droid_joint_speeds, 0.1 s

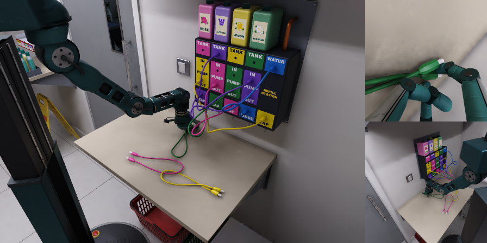R joints -30 34 52 -1 -90 -14, 547 290 908, 42 40 -82, 59 57 58, 37, tips 0 29 106, 22 13 152, -22 12 152. Torso joints 823. Base. Camera 338 -815 1713, 12 82 -56, 99 -16 -2

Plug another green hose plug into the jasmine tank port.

[0.01, -0.13, 0.23, -0.01, -0.10, -0.08, 0.75, 0.000, 0.000, 0.000, 0.000, 0.000, 0.000, -0.012, -0.005, 0.008, 0.000, 0.000, 0.000, 0.00]
